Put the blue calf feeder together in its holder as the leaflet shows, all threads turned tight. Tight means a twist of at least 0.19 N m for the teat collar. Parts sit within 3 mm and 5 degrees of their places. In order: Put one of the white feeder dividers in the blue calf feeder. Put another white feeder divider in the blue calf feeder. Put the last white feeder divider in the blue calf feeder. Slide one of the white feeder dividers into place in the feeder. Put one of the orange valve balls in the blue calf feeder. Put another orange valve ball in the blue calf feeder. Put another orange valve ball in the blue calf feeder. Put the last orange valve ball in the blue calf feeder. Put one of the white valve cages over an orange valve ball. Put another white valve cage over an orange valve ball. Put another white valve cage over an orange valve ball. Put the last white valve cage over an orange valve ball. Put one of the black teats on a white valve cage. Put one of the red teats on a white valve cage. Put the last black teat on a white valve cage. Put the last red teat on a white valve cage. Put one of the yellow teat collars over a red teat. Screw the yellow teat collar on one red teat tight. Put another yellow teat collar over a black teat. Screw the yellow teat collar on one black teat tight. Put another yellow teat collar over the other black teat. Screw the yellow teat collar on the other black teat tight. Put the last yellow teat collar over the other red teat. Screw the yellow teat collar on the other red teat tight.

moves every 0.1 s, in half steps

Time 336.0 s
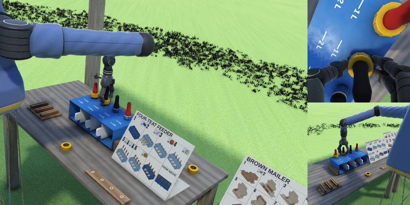C525 R456725715499600500532500595048t500466676i515537678m485536678e499601624

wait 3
Rt500511497i500493498m500491498
Rt500504499i500497499m500497499
Rt500499500i500501500m500501500
Rt500498500i500502500m500502500
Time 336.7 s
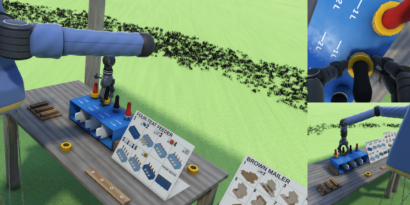C525 R456725715499600500533500594049t500466676i515538678m485537678e499601623

Rt500497500i500503500m500503500
Rt500496500i500504500m500504500
Rt500486500i500511500m500510500
Rt500488500i500507500m500508500
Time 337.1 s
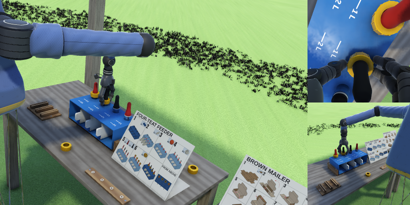C525 R456725715499600501534500594057t500462676i515542678m485540678e499601623

Ri500504500
hold
R496494499
R496482499
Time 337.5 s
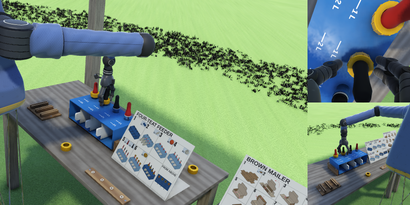C525 R456725715499600501534500594074t500451676i515548678m485547678e499601623

R498462498
R498434498e504460499
R495410497
R492400491498496500500e500412498
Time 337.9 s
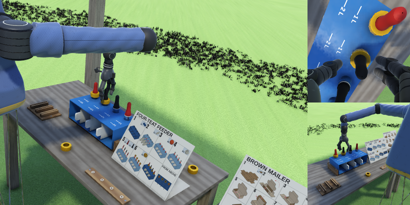C525 R456712715500600501534499594074t500451676i515548678m485547678e501593621

R489402486498490500500e497406496
R483414474498482498500e500412488
R474436458498474500500e497410484
R471464450498468500500e497418482
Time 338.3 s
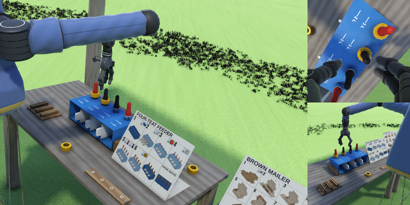C525 R453694709500600501522499598074t500451676i515548678m485547678e500571619

R470490444498464500500e503456481
R468512443498464500500e509492482
R468526443500462500500e513510481
R466536443500462500500e512518486
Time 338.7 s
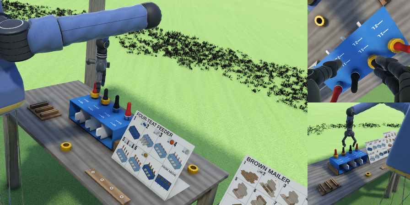C525 R446696697500600501494499600074t500451676i515548678m485547678e502566615

R466540443498464500500
R466544443498464500500e518542485
R466548443500464500500e514546487
R468550443500464500500e510536490
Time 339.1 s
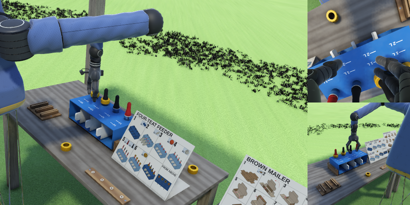C525 R440704686500600500470500595074t500451676i515548678m485547678e504573612

R468550443498462500500e507532495
R466548445498462500500e509532494
R466550445500464500500e506534497
R468550443500464500500e509534492
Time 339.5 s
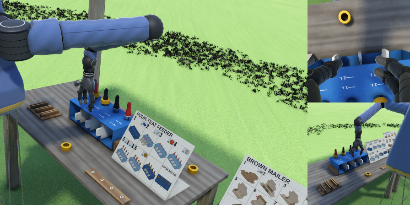C525 R433717672500600500442500581074t500451676i515548678m485547678e505579612

R468550443500464500500e504538497
R468550445500464500500e506534497
R466552443500464500500
R468548445500464500500
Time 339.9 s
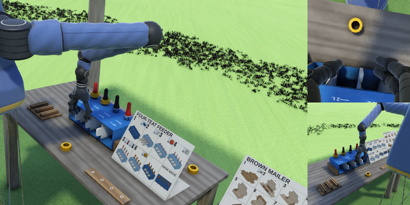C525 R426729659500600500421500562074t500451676i515548678m485547678e505587613

R466552443500462500500
R468550443500462500500
R468548443500464500500e502560489
R468548445500466500500e508578476
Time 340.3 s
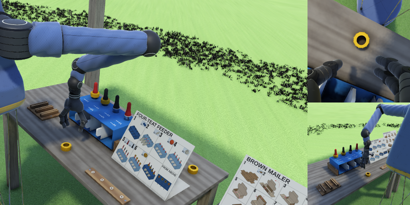C525 R419741647500600500407500537074t500451676i515548678m485547678e505598613

R471544448500468500500
R477534459500474500500
R483522474500484500500
R490510488500492500500
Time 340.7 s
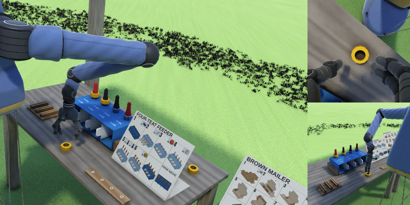C525 R415749638500600500402500518074t500451676i515548678m485547678e505609612

hold
hold
hold
R498508500
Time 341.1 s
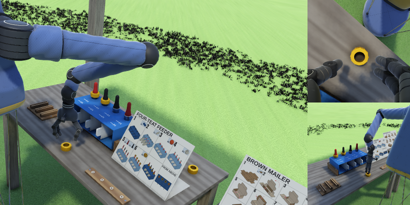C525 R414749638500600500401500517074t500451676i515548678m485547678e505609612

R496520501
R496538499e503556473
R496550499e504574463
R497554496
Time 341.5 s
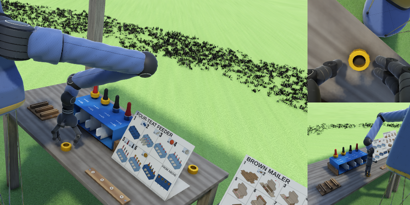C525 R414757638500600500401500517074t500451676i515548678m485547678e505620608

R498544498
R498530498
R496514501
hold
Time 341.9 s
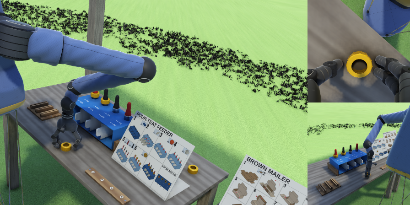C525 R414765638500600500401500517074t500451676i515548678m485547678e504626607

R498498498
hold
hold
R498498500t500504500i500496500m500496500
Rt500505500i500495500m500495500
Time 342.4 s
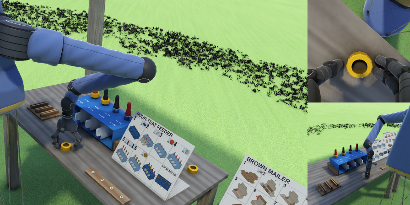C525 R414765637500600500401500517073t500451676i515547678m485547678e504626607

Rt500505500i500495500m500495500
Rt500505500i500495500m500495500
Rt500505500i500495500m500495500
Rt500505500i500495500m500495500
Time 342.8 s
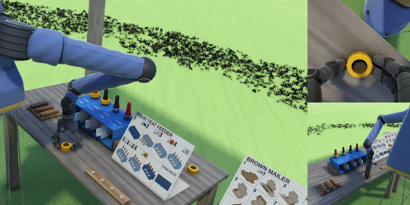C525 R414765638500600500401500517061t500458677i515541678m485541678e504626607

Rt500505500i500495500m500495500
Rt500505500i500495500m500495500
Rt500505500i500495500m500495500
Rt500501500i500499500m500495500
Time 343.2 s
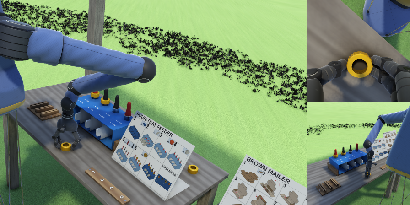C525 R414765638500600500401500517051t500462677i515537678m485536678e504626607

Rt500510497i500492498m500492498
Rt500521494i500484496m500485496
Rt500529490i500478494m500478494
Rm500479494
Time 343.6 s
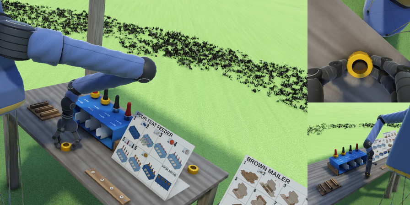C525 R414765638500600500401500517048t500465676i515536678m485534678e504626607

Rt500528491i500477494m500477494
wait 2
R498482500
R498464500
R498438500e510454500
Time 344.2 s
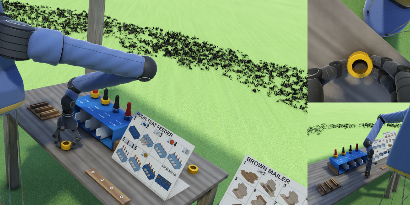C525 R414761638500600500401500517047t500465676i515536678m485534678e505623607

R500418502500498500500e511436502
R508404509500492498500
R513400514498490498500
R518400521498486500500
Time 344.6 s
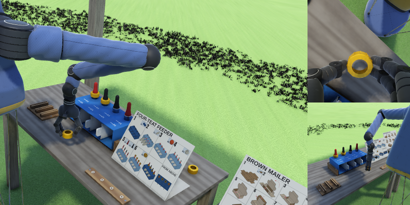C525 R416742639500600500401500513047t500465676i515536678m485534678e507608607

R525404528498480500500e517416481
R532412535500474500500e515418481
R537418540500472498500
R543426547500470498500
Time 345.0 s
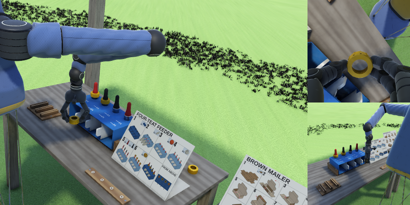C525 R422725645500600500400500497047t500465676i515536678m485534678e510590603

R545438547498466500500
R547446547498466500500
R549452550500466498500e506454479
R547460549500464498500e502462486
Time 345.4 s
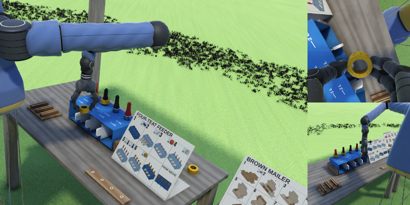C525 R435711657500600500405500469047t500465676i515536678m485534678e512579599

R545466549500464500500e502472486
R547470549500466500500e504478485
R547472549502466498500e501478492
R547476547502466498500e497480496
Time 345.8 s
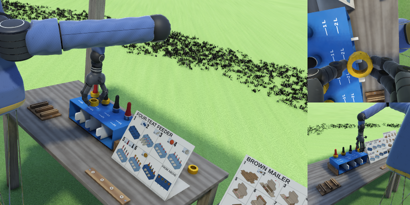C525 R446704668500600500417499444047t500465676i515536678m485534678e511573597

R547474547500466498500
R545472549500466500500
R545474549502466500500
R547474549502466498500
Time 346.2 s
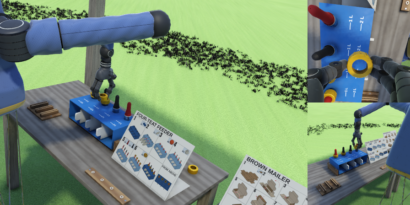C525 R456699679499600500434499425047t500465676i515536678m485534678e511569597

R547476549500464498500e492482514
R547480549500464500500e491484516
R545484549502466500500e491488516
R542492543502468498500e491494518
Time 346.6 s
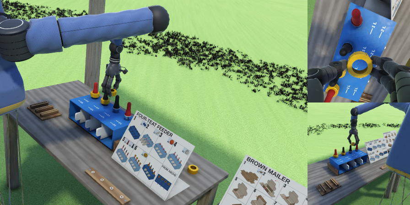C525 R467696690499600499456499410047t500465676i515536678m485534678e508565600

R541500539502470498500e491500520
R529506529502478498500
R516508520502488500500
R505504507502494500500
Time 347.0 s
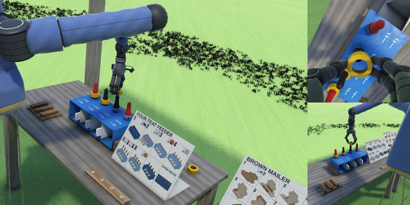C525 R475697697500600500472500404047t500465676i515536678m485534678e507565604

hold
R496496499
hold
hold
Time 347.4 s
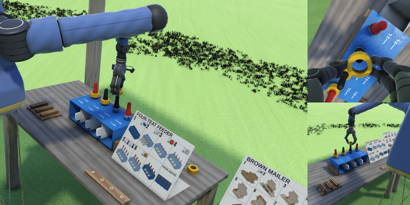C525 R475697697500600500473500404047t500465676i515536678m485534678e507565604

hold
R496504499
R496514501
R496530501
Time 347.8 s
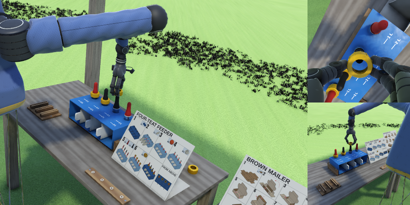C525 R475699697500600500473500404047t500465676i515536678m485534678e507566604

R494546501
R496560501
R498566500e497540519
R498566498
